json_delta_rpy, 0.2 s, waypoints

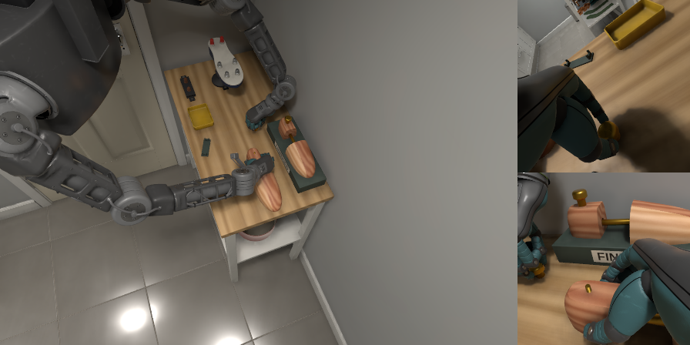R 451 152 32, -36 56 -75, 84 55 0, 46, tips 16 13 125, 21 73 125, 4 75 125, -13 75 122. L 414 310 27, 0 1 -100, 83 55 0, 12, tips 15 -27 125, 15 -65 126, 6 -44 74, -10 -40 66. Base. Camera 558 -513 1108, -7 49 -87, 98 21 4

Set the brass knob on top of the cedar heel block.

{"right": {"position": {"x": 0.0, "y": -0.1, "z": -0.2}, "grip": 0.33, "thumb": {"thumb_x": 0.8, "thumb_y": 23.7, "thumb_z": -3.9}, "index": {"index_x": -0.1, "index_y": -13.0, "index_z": -3.0}, "middle": {"middle_x": 0.0, "middle_y": -9.0, "middle_z": -2.0}, "ring": {"ring_x": 0.1, "ring_y": -4.1, "ring_z": -1.0}}, "left": {"position": {"x": 0.1, "y": -0.1, "z": 0.2}, "grip": 0.00, "thumb": {"thumb_x": 0.5, "thumb_y": -4.5, "thumb_z": -1.5}, "index": {"index_x": 0.5, "index_y": 5.0, "index_z": -2.0}, "middle": {"middle_x": 0.0, "middle_y": -0.1, "middle_z": -1.0}, "ring": {"ring_x": 0.0, "ring_y": 0.0, "ring_z": -1.5}}, "base": {"forward": -0.1, "left": 0.0, "turn_left": 0.0}}
